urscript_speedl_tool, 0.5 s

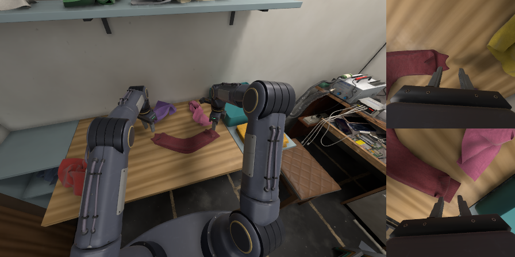R 123 575 555, 0 100 1, 39 -1 92, 34. L -243 576 536, 0 100 0, -87 0 50, 40. Base. Camera 1422, 0 73 68, 100 0 0

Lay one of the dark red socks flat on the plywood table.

speedl(in_tool([0.026, -0.037, 0.004, 0.00, 0.00, -0.61]), a=5) # right
rq_move(184) # right
speedl(in_tool([0.000, 0.000, 0.000, 0.00, 0.00, 0.00]), a=5) # left
rq_move(162) # left
set_base([0.000, 0.000, 0.000])
